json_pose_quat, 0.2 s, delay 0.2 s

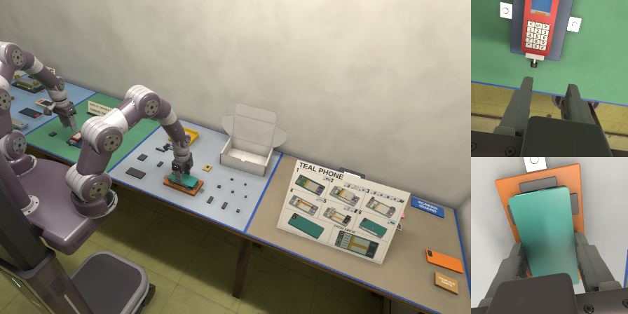R 428 -294 50, 0 0 -100, -100 -1 0, 58. L 398 314 135, 0 0 -100, 0 -100 0, 40. Base. Camera -344 -814 1008, 70 25 -67, 40 -91 8
{"right": {"position": [0.428, -0.294, 0.050], "rotation": [0.001, -0.711, 0.703, 0.000], "gripper": 0.058}, "left": {"position": [0.398, 0.314, 0.135], "rotation": [0.001, 1.000, 0.002, -0.002], "gripper": 0.040}, "base": [0.000, 0.000, 0.000]}

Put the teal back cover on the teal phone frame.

{"right": {"position": [0.427, -0.293, 0.044], "rotation": [0.000, -0.712, 0.702, -0.001], "gripper": 0.056}, "left": {"position": [0.398, 0.313, 0.135]}}
